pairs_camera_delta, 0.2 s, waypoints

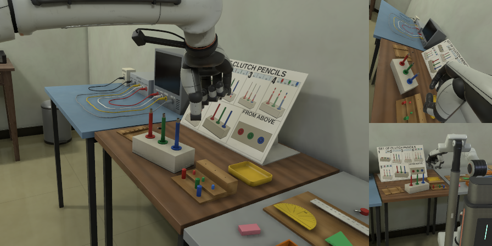R 34 -14 735, 5 93 37, 18 -37 91, 3, tips 24 49 155, 25 85 157, 8 61 105, -14 57 94, -31 55 84. Camera 388, 6 -95 -32

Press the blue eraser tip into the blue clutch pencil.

position x=+15 y=+23 z=-15 rotation rx=-0.6 ry=-9.2 rz=-1.0 grip=-1 thumb thumb_x=+0 thumb_y=+0 thumb_z=+0 index index_x=+0 index_y=-1 index_z=+0 middle middle_x=+0 middle_y=+0 middle_z=+0 ring ring_x=+0 ring_y=+1 ring_z=-1 little little_x=+0 little_y=+0 little_z=+0
